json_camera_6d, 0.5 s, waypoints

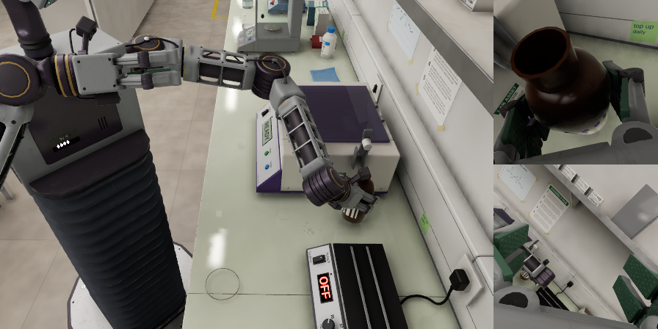R -120 -163 601, 95 -16 27, 31 28 -91, 112. L 315 85 1013, 60 16 78, 61 54 -58, 72. Camera 857, -1 -74 -67
{"right": {"position": [-0.120, -0.163, 0.601], "rotation": [-0.072, -0.947, -0.313, 0.309, 0.277, -0.910], "gripper": 0.112}, "left": {"position": [0.315, 0.085, 1.013], "rotation": [0.514, -0.826, -0.231, 0.611, 0.542, -0.577], "gripper": 0.072}}

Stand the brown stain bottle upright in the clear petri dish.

{"right": {"position": [-0.121, -0.163, 0.601], "rotation": [-0.074, -0.947, -0.313, 0.308, 0.276, -0.910], "gripper": 0.112}, "left": {"position": [0.139, 0.110, 0.960], "rotation": [0.633, -0.634, -0.444, 0.166, 0.672, -0.722], "gripper": 0.062}}
